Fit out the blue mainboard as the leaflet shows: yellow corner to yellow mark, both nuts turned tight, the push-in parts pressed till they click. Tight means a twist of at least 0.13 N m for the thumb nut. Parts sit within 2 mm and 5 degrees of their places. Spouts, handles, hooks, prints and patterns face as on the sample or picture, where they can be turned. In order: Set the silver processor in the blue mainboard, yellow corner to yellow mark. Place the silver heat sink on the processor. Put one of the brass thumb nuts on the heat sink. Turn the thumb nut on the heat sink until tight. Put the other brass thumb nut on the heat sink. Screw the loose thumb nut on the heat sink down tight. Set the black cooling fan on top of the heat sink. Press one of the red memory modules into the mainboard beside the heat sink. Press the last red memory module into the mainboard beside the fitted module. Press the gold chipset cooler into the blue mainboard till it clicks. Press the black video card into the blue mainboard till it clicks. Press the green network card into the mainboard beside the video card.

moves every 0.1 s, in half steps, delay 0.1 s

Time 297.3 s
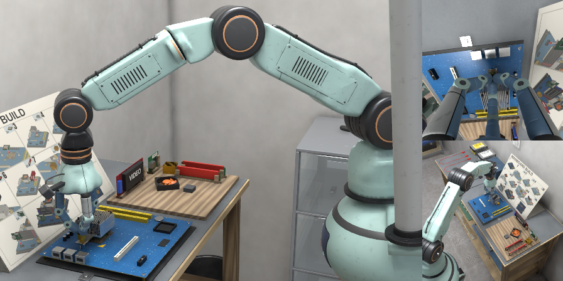C518 R433629503499600500446499584003t500491646i508505646m492505646e510531521

R500518500498612499500t500500501
R500518500497612500500i503505503m497502503
R501518498497612500500
R501518498498614499500i503504503
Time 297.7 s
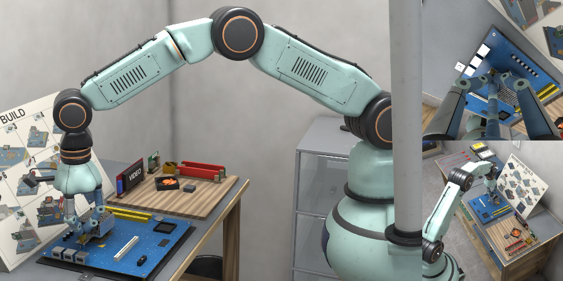C518 R433629503500600500534500594003t500490647i508505646m492505646e510531521

R500516500498606499500
R500508500498568499500m496501502
R500498500
R500492500501506498500m495500502
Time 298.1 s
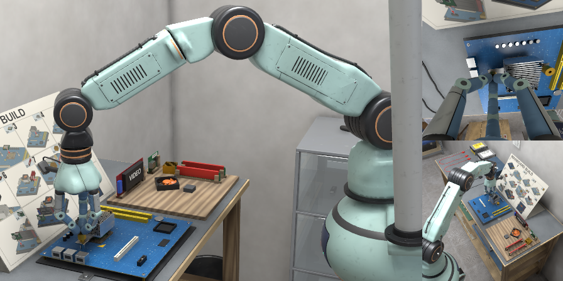C518 R433629503500600500586501551003t500491647i508506647m493506647e510530521

R501488498i503502501m498500501
R501490498i500498499m501499499
R500496500i498497498m503499498
Ri498497498
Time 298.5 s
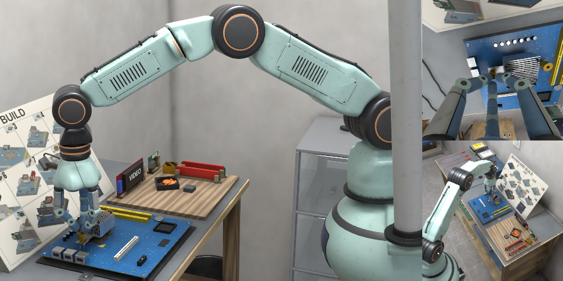C518 R433627503500600500587500549007t500490647i510508649m489506649e511530521

hold
hold
R500502500
R500504500500492500500
R500504500500454500500
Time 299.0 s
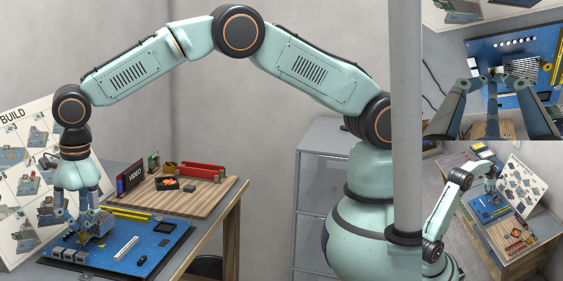C518 R433627503500600500587500549004t500490647i508505647m491505647e511530521

R502502501500414500500
R502500501500394500500
R500500500500390500500
R500502500500392500500
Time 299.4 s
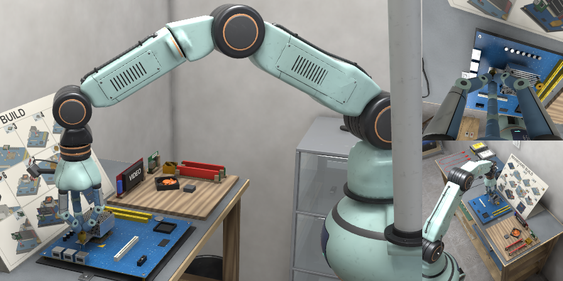C518 R433627503500600500559500581004t500490647i508505647m491505647e511530521

R500502500502390501500
R500500500502390501500
R500500500501390498500
R500500500501390498500
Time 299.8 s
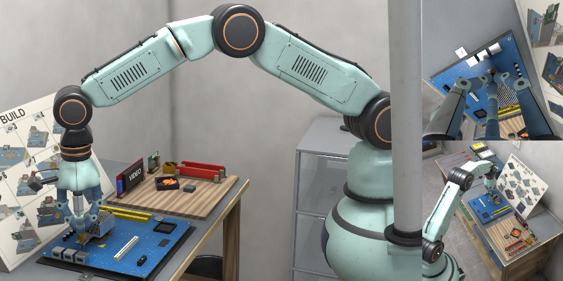C518 R433627503500600500471500596004t500490647i508505647m491505647e511529521

R500500500500390500500
R500500500500390500500
R500500500502390501500
R500500500502390501500
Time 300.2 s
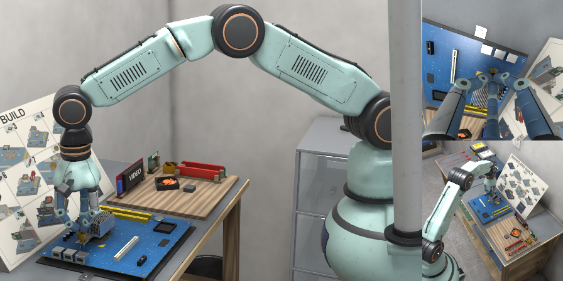C518 R433627503500600500410500544004t500490647i508505647m491505647e511530522

R500500500501390498500
R500502500501392498500
R498500499500390500500
R500500500502390501500
